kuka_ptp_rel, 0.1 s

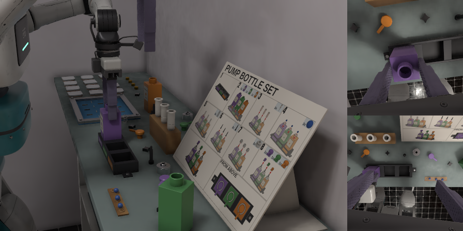R joints 134 14 -106 77 -48 97 -121, 437 -51 331, 0 0 -100, 0 -100 0, 128. L joints 104 32 -98 121 -80 84 -84, 351 92 105, 0 0 -100, 14 -99 0, 51. Torso joints 327. Base. Camera 307 -1092 509, 18 93 -33, 98 -18 2

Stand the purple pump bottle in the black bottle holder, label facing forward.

L: GRIP(66.5)
